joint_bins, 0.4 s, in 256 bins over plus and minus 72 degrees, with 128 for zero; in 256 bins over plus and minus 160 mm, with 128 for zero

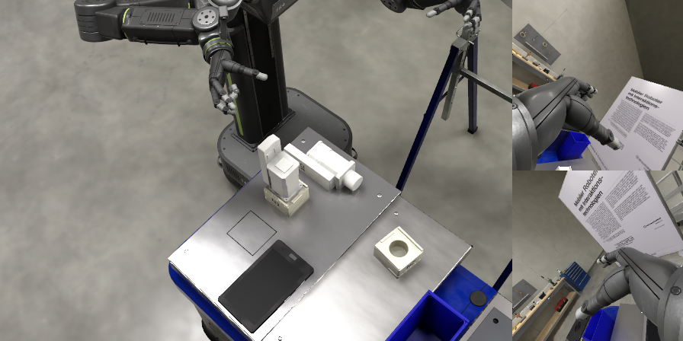R joints 63 120 -39 143 -146 61 -12, 409 -439 1288, 99 11 -9, 11 -99 6, 81, tips 13 -11 103, 20 89 104, 5 90 105, -8 33 60, -18 33 52. L joints 34 15 -9 106 89 -43 34, 549 50 1192, -7 -99 10, -92 3 -38, 81, tips 13 10 103, 18 -89 104, 3 -89 105, -11 -90 102, -24 -88 86. Torso joints 708. Camera 1028 -901 2224, -43 31 -85, 71 69 -11

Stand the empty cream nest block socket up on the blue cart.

128 126 126 126 134 125 130 255 128 128 128 128 128 128 128 128 128 128 129 126 128 128 127 128 128 128 128 128 128 128 255 128 128 128 128 128 128 128 128 128 128 128 128 128 128 128 128
